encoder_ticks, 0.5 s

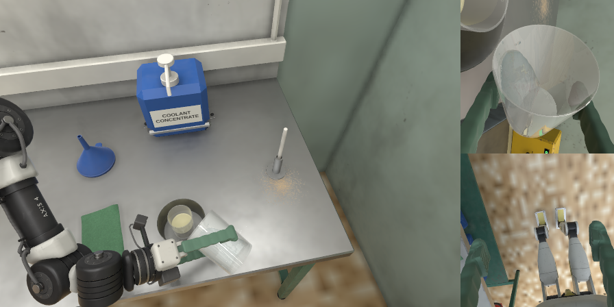R joints 162 -8 -97 87 -78 45 -172, 427 77 398, 0 0 -100, 0 -100 0, 124. L joints 64 76 -101 129 67 -51 -51, 515 487 93, 88 24 -42, 44 -5 90, 83. Torso joints 468. Camera 501 270 717, 11 59 -80, 98 -19 -1
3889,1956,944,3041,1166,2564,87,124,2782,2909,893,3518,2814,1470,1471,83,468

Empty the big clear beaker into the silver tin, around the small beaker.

3889,1957,944,3042,1166,2564,87,124,2776,2913,892,3518,2820,1490,1489,80,468
